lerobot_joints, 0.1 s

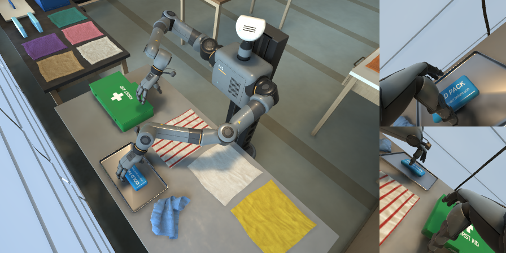R joints 75 95 -59 123 -99 68 -129, 497 -200 176, 0 0 -100, 100 2 0, 96, tips 17 -13 122, 29 106 123, 6 107 125, -18 107 121. L joints 72 23 -53 57 41 -69 47, 780 59 79, 0 0 -100, -100 -1 0, 96, tips 17 13 122, 29 -106 123, 6 -107 125, -18 -107 121. Torso joints 557. Base. Camera 899 630 1106, -38 -47 -80, -80 61 3
{"right_j1.pos": 75.3, "right_j2.pos": 94.9, "right_j3.pos": -59.1, "right_j4.pos": 122.5, "right_j5.pos": -99.4, "right_j6.pos": 67.8, "right_j7.pos": -129.4, "right_grip.pos": 100, "right_thumb_x.pos": 16.8, "right_thumb_y.pos": -12.7, "right_thumb_z.pos": 121.9, "right_index_x.pos": 29.1, "right_index_y.pos": 106.0, "right_index_z.pos": 123.5, "right_middle_x.pos": 5.6, "right_middle_y.pos": 107.0, "right_middle_z.pos": 124.6, "right_ring_x.pos": -18.0, "right_ring_y.pos": 106.8, "right_ring_z.pos": 121.1, "left_j1.pos": 71.9, "left_j2.pos": 22.6, "left_j3.pos": -53.2, "left_j4.pos": 57.0, "left_j5.pos": 41.3, "left_j6.pos": -68.8, "left_j7.pos": 47.0, "left_grip.pos": 100, "left_thumb_x.pos": 16.9, "left_thumb_y.pos": 12.7, "left_thumb_z.pos": 121.9, "left_index_x.pos": 29.1, "left_index_y.pos": -106.0, "left_index_z.pos": 123.5, "left_middle_x.pos": 5.6, "left_middle_y.pos": -106.9, "left_middle_z.pos": 124.6, "left_ring_x.pos": -18.0, "left_ring_y.pos": -107.0, "left_ring_z.pos": 121.0, "t1.pos": 557.4, "forward.pos": 0.0, "left.pos": 0.0, "turn_left.pos": 0.0}

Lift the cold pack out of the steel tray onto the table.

{"right_j1.pos": 75.3, "right_j2.pos": 94.9, "right_j3.pos": -59.1, "right_j4.pos": 122.5, "right_j5.pos": -99.4, "right_j6.pos": 67.9, "right_j7.pos": -129.4, "right_grip.pos": 100, "right_thumb_x.pos": 16.8, "right_thumb_y.pos": -12.7, "right_thumb_z.pos": 121.9, "right_index_x.pos": 29.1, "right_index_y.pos": 105.9, "right_index_z.pos": 123.5, "right_middle_x.pos": 5.6, "right_middle_y.pos": 107.0, "right_middle_z.pos": 124.6, "right_ring_x.pos": -18.0, "right_ring_y.pos": 106.8, "right_ring_z.pos": 121.1, "left_j1.pos": 71.8, "left_j2.pos": 22.5, "left_j3.pos": -53.3, "left_j4.pos": 56.9, "left_j5.pos": 41.2, "left_j6.pos": -68.6, "left_j7.pos": 47.0, "left_grip.pos": 100, "left_thumb_x.pos": 16.9, "left_thumb_y.pos": 12.7, "left_thumb_z.pos": 121.9, "left_index_x.pos": 29.1, "left_index_y.pos": -106.0, "left_index_z.pos": 123.5, "left_middle_x.pos": 5.6, "left_middle_y.pos": -106.9, "left_middle_z.pos": 124.6, "left_ring_x.pos": -18.0, "left_ring_y.pos": -107.0, "left_ring_z.pos": 121.0, "t1.pos": 557.3, "forward.pos": 0.0, "left.pos": 0.0, "turn_left.pos": 0.0}
